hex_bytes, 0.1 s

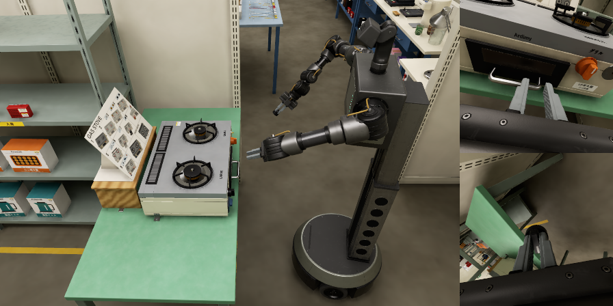R 262 1178 1763, -64 77 2, 70 59 -39, 12. L 61 1154 1317, -94 33 5, 5 -1 100, 26. Base. Camera 2120, -2 65 76, 100 4 0

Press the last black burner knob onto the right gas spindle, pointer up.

6E07E98928BB78D91EFFF80473E7FF800800800C47800800800
